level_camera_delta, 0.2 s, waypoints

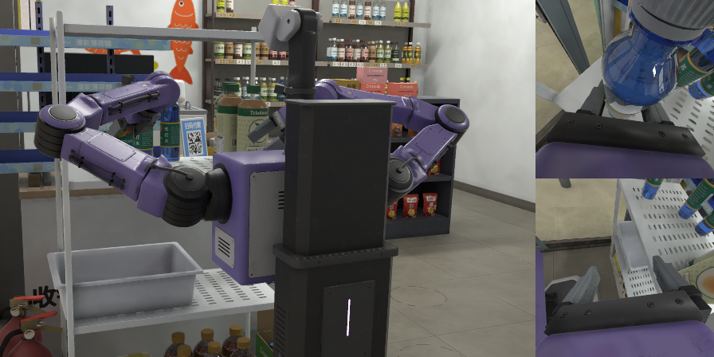R -20 214 1606, -79 62 3, -23 -33 91, 94. L -386 203 1675, -61 61 51, 64 0 77, 58. Camera 694, 0 18 98, 100 -2 0

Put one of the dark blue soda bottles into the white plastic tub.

R500500500 L502497498500500500488
